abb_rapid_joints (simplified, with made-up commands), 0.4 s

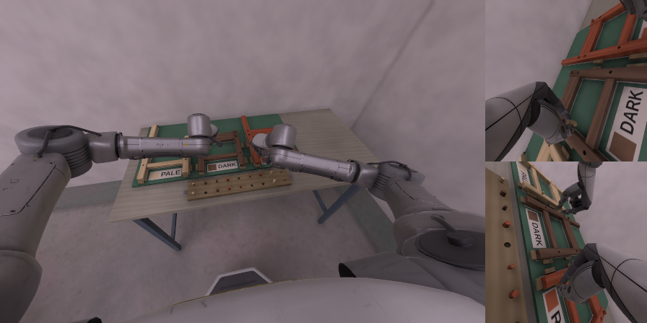R joints 37 49 -54 119 25 -69 29, 623 -190 81, 19 -24 -95, 79 61 0, 0, tips 17 40 134, 19 58 136, 7 48 68, -11 47 60. L joints 73 36 -90 96 33 -63 61, 715 45 92, 14 28 -95, -88 48 1, 1, tips 17 -38 134, 18 -61 135, 7 -49 68, -12 -47 61. Torso joints 756. Base. Camera 132 -15 638, 63 -11 -77, -17 -98 0
T_ROB_R: MoveAbsJ [36.8,49.3,-54.2,119.1,24.7,-69.2,28.7], v10, fine, tool0;
T_ROB_R: g_MoveTo 0.0;
T_ROB_R: Set_thumb [16.8,39.8,134.1];
T_ROB_R: Set_index [18.6,58.3,136.0];
T_ROB_R: Set_middle [7.0,48.1,67.8];
T_ROB_R: Set_ring [-10.8,46.6,60.3];
T_ROB_L: MoveAbsJ [73.4,35.6,-89.8,96.5,33.5,-63.5,61.2], v10, fine, tool0;
T_ROB_L: g_MoveTo 0.6;
T_ROB_L: Set_thumb [16.6,-38.2,133.7];
T_ROB_L: Set_index [17.8,-61.3,135.2];
T_ROB_L: Set_middle [7.4,-48.8,67.9];
T_ROB_L: Set_ring [-11.6,-46.6,60.6];
Set_torso [755.6];
Set_base [0.0,0.0,0.0];

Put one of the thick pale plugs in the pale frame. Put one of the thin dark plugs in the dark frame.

T_ROB_R: MoveAbsJ [41.5,39.4,-55.5,111.4,20.0,-76.9,35.3], v150, fine, tool0;
T_ROB_R: Set_thumb [17.8,47.9,132.0];
T_ROB_R: Set_index [19.8,48.4,132.5];
T_ROB_R: Set_middle [7.0,48.1,67.6];
T_ROB_R: Set_ring [-10.8,46.6,60.4];
T_ROB_L: MoveAbsJ [73.8,36.6,-88.1,82.5,39.2,-55.4,53.1], v300, fine, tool0;
T_ROB_L: g_MoveTo 0.5;
T_ROB_L: Set_thumb [17.5,-46.2,132.0];
T_ROB_L: Set_index [19.1,-53.7,133.1];
T_ROB_L: Set_middle [7.3,-47.9,68.6];
T_ROB_L: Set_ring [-11.6,-46.7,60.6];
Set_torso [756.8];
Set_base [0.1,0.0,0.0];
